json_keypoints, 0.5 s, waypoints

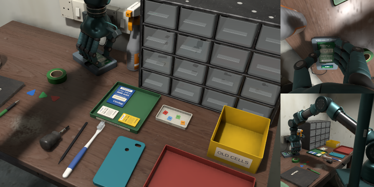R 520 500 48, -2 -1 -100, -91 -42 2, 39, tips 0 -30 144, 35 28 147, 12 27 146, -12 27 146, -35 27 146. Camera 355 -341 598, 27 72 -65, 94 -33 2
{"arm": {"points": [521.5, 501.1, 168.0, 546.4, 512.5, 47.5, 493.0, 487.6, 48.5], "thumb": [0.0, -30.0, 144.5], "index": [34.5, 28.2, 146.6], "middle": [11.5, 26.9, 146.3], "ring": [-11.5, 27.4, 146.3], "little": [-34.5, 27.2, 146.4]}}

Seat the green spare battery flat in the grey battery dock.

{"arm": {"points": [491.8, 492.8, 172.6, 532.1, 511.8, 55.1, 464.3, 480.1, 50.6], "thumb": [0.0, -38.4, 144.4], "index": [34.5, 35.2, 146.5], "middle": [11.5, 34.9, 146.3], "ring": [-11.5, 36.1, 146.3], "little": [-34.5, 35.2, 146.4]}}
